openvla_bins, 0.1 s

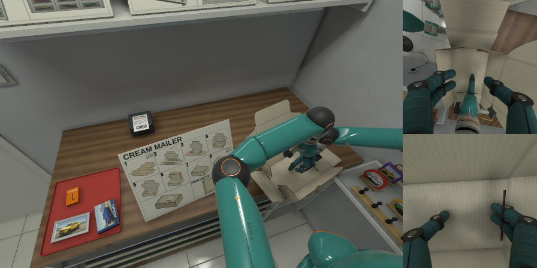R 461 143 866, -3 59 80, 87 -38 31, 76, tips 0 -47 146, 12 46 146, -12 47 147. L 350 102 692, 9 61 79, -50 -66 56, 51, tips 0 34 145, 12 -33 146, -12 -33 146. Base. Camera 1605, 1 -65 -76

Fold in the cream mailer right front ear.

128 128 128 128 128 128 164 128 128 128 128 128 128 128 128 128 133 136 142 128 128 128 108 128 129 128 128 127 128 128 127 128 128 128 128
